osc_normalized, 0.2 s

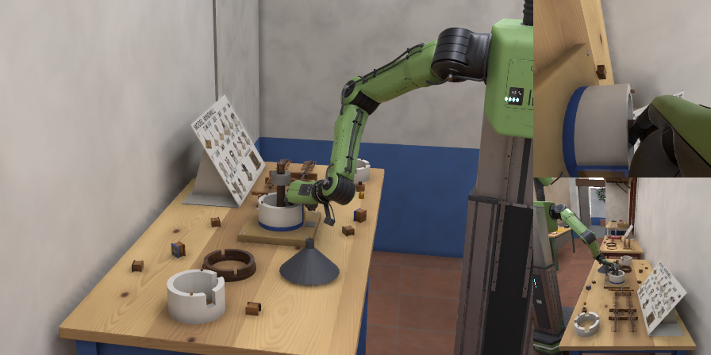R 32 -581 884, -73 -29 -62, 22 -96 20, 24, tips 15 19 124, 15 74 126, 7 43 74, -10 40 66. Base. Camera 1755 190 1643, -84 -43 -34, -45 89 0

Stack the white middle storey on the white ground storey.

[0.015, 0.007, 0.040, -0.012, 0.007, 0.014, 0.50, 0.000, 0.000, 0.000, 0.000, 0.000, 0.000, 0.000, 0.000, 0.000, 0.000, 0.000, 0.000, 0.000, 0.000, 0.000]
